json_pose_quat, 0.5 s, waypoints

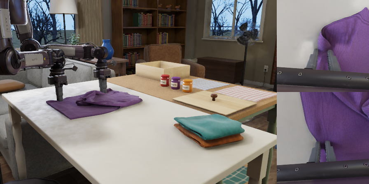R 244 78 14, 1 -3 -100, 37 -93 3, 12. L 476 169 15, 2 -6 -100, 36 -93 7, 22. Base. Camera 255 -1188 367, 29 92 -26, 95 -30 0
{"right": {"position": [0.244, 0.078, 0.014], "rotation": [0.014, 0.982, 0.186, 0.002], "gripper": 0.012}, "left": {"position": [0.476, 0.169, 0.015], "rotation": [0.033, 0.982, 0.185, 0.006], "gripper": 0.022}, "base": [0.000, 0.000, 0.000]}

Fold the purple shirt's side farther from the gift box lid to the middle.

{"right": {"position": [0.244, 0.075, 0.011], "rotation": [0.017, 0.982, 0.186, 0.000], "gripper": 0.000}, "left": {"position": [0.476, 0.167, 0.013], "rotation": [0.034, 0.982, 0.185, 0.006], "gripper": 0.017}}
